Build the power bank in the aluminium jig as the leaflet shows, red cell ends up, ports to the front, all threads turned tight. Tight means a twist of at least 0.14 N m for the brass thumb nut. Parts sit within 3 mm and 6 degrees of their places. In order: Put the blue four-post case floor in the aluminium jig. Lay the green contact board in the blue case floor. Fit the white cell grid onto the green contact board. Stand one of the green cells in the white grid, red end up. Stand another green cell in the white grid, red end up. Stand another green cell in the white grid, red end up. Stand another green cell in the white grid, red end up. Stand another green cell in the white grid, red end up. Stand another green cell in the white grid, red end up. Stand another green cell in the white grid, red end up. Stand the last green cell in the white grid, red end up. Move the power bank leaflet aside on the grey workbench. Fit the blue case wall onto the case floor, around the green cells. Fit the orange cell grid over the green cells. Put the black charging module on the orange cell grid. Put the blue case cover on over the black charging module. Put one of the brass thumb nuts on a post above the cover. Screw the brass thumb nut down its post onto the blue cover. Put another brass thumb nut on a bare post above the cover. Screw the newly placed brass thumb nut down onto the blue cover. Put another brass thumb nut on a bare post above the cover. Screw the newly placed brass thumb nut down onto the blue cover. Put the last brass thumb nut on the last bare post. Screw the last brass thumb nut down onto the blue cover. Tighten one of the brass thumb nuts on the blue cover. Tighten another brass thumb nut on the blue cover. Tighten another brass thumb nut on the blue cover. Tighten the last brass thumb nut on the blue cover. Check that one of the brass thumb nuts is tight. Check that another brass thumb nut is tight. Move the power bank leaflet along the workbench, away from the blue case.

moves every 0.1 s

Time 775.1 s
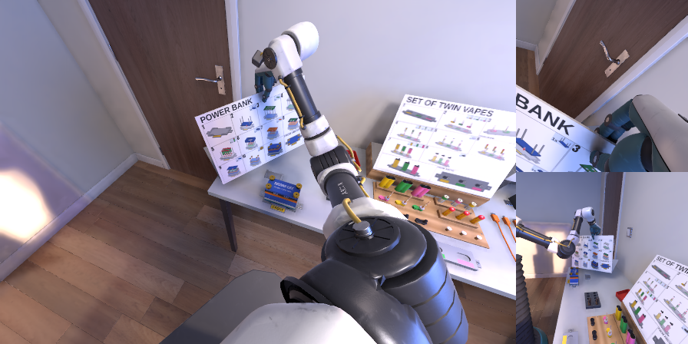C549 R505580406495600508451491586000t515539624i523553625m506552624r490543556l478542551e549590333 E461547

R517497499500517500500
R516498499500516500500
R516497499500516499500
R516498500500516499500
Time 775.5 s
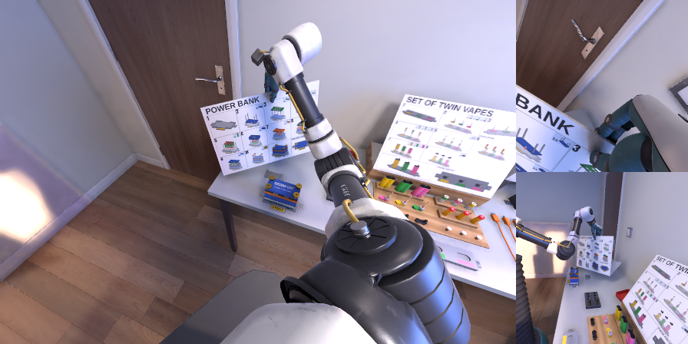C549 R512580407497600508472491596000t515539624i523553625m506552624r490543556l478542551e552590332 E461547

R515498500500516500500
R515498499500515500500
R515497499500514500500
R515497499500513500500
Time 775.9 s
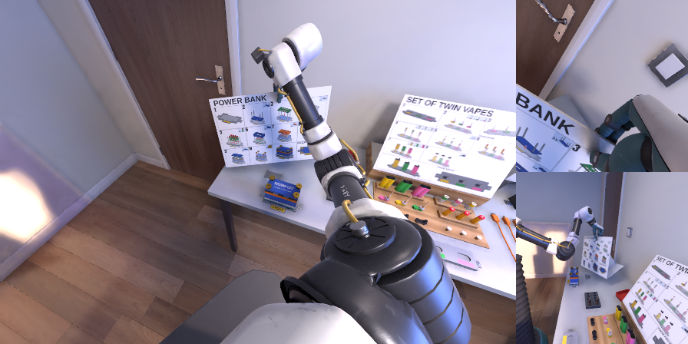C549 R519580407499600508494491599000t515539624i523553625m506552624r490543556l478542551e552591332 E461547

R514497500500513500500
R513497500500513499500
R512497499500512499500
R511498499500510500500
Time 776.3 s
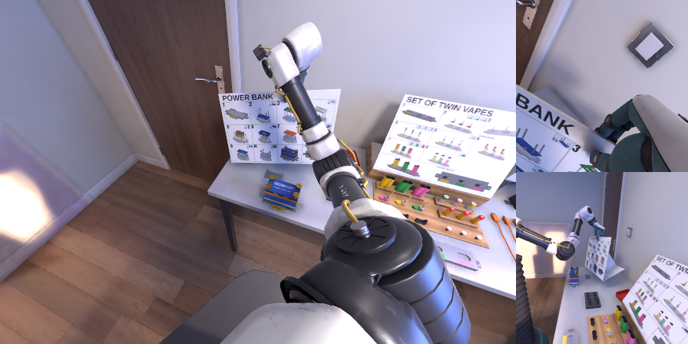C549 R525580408501600508512492599000t515539624i523553625m506552624r490543556l478542551e551591332 E461547

R510498499500509500500
R509497499500509500500
R508497499501508500500
R507497499501507500500
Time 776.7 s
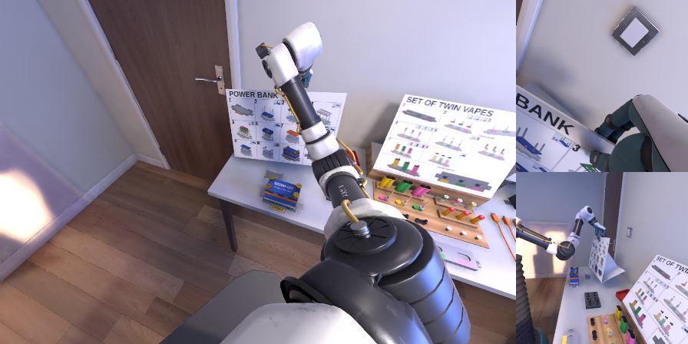C549 R529580408501600508524492597000t515539624i523553625m506552624r490543556l478542551e550591332 E461547

R506498499500506499500
R505497499500505499500
R503497499500503500500i499493497
R503497498500502500500
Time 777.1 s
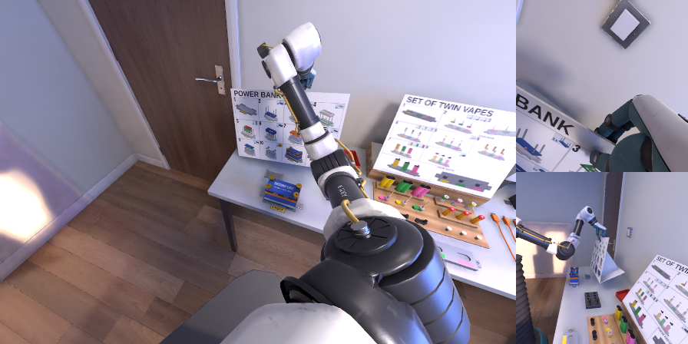C549 R531580408503600508530492595000t515539624i523553625m506552624r490543556l478542551e550592332 E461547

R502497498500502500500
hold
hold
hold
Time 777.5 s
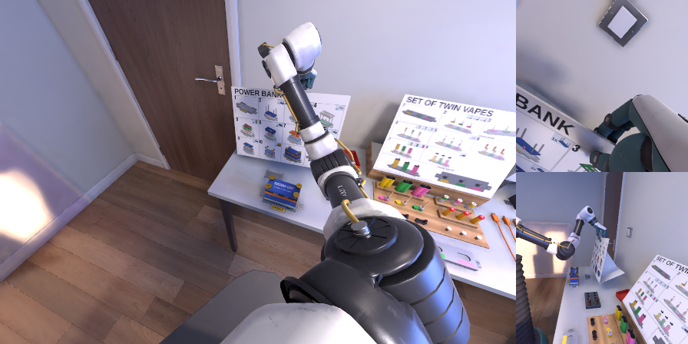C549 R531580408503600508532492594000t515539624i524552625m506552624r490543556l478542551e549591332 E461547

hold
hold
hold
hold
